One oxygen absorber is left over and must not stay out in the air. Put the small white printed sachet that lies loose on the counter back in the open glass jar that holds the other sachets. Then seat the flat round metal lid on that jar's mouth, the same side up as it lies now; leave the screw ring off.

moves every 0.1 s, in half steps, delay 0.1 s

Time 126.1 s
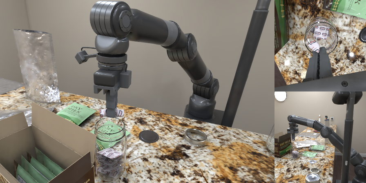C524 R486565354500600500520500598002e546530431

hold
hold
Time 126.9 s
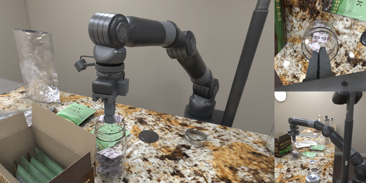C524 R485572355500600500520500598002e546528433

R500574502500500500534
R500566500
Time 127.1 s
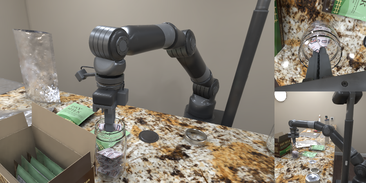C524 R485581355500600501520499598002e545527435

R500550500
R500526500
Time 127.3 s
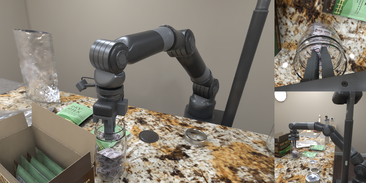C524 R485586355500600501520499598013e545527435

hold
hold
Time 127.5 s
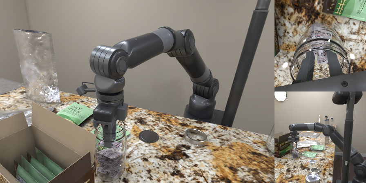C524 R485588355500600501520499598031e545527435

hold
hold
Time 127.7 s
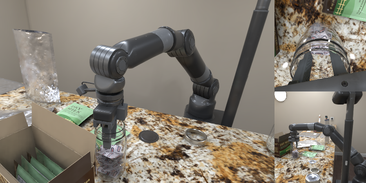C524 R485588355500600501520499598036e545527435

hold
R500476500
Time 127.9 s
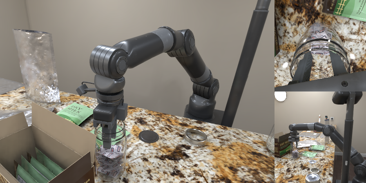C524 R485588355500600500520499598036e545527435

R500450500
R500420500
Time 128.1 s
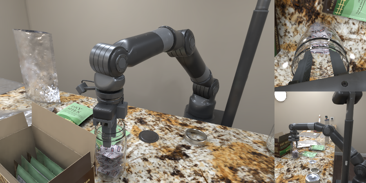C524 R485585355500600500520500598036e545527435

R502410502500500500505
R512418516
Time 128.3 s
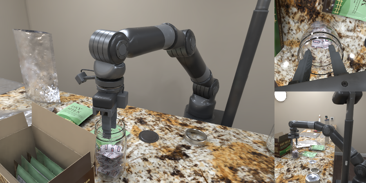C524 R485574355500600500520500598036e546527434

R524440532500500500530
R542466559
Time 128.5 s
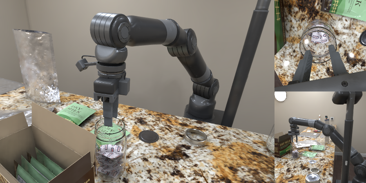C524 R487568358500600500520500598040e548523437

R556490577500500500540
R564510590500500500540
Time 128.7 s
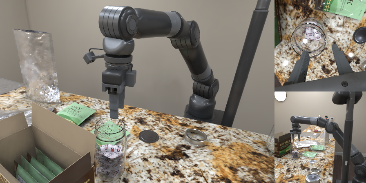C524 R491566363500600500520500598053e550519440

R564526588500500500540
R563538584500500500534
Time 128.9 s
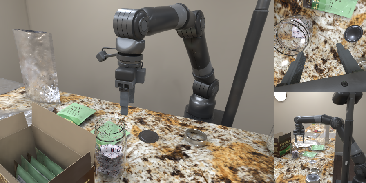C524 R498568372500600500520500598071e556509450

R559548579
R554558576
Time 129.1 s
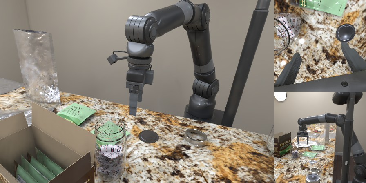C524 R504572380500600500520500598089e563502458

R550564572
R547574565
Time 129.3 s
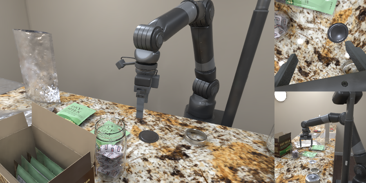C524 R509578387500600500520500598101e569498464

R542582559
R532590547
